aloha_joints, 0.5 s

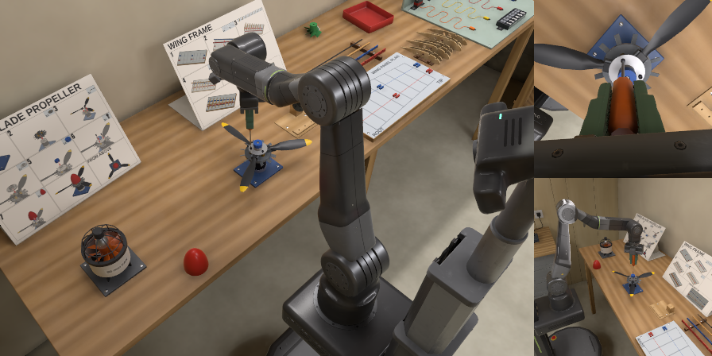R joints 5 24 77 0 79 127, 529 -105 203, 0 0 -100, 75 -67 0, 20. Torso joints 412. Base. Camera -211 548 1068, 48 -47 -75, -70 -72 0
[0.085, 0.423, 1.341, 0.000, 1.374, 2.216, 0.18, 0.412, 0.000, 0.000, 0.000]

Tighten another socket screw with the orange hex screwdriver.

[0.087, 0.422, 1.340, 0.003, 1.379, 1.023, 0.00, 0.412, 0.000, 0.000, 0.000]
